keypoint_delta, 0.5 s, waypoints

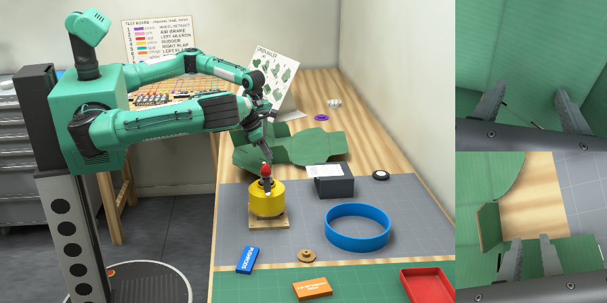R 95 737 1450, 41 91 -3, -6 0 -100, 23. L 61 735 1680, 1 100 0, -100 1 0, 65. Base. Camera 809, -3 44 90, 100 7 0

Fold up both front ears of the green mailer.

R568448531434520519425519486 L500500500500500500500500500 B500500500
